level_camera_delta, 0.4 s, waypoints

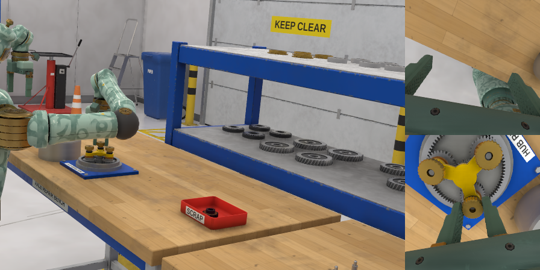R -314 449 1983, 0 100 0, -100 0 -7, 28. L -682 338 2257, -1 100 0, 77 1 -64, 110. Base. Camera 537, 2 19 98, 100 -9 0

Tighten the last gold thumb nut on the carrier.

R499503500500499501510 L500500501 B500500500
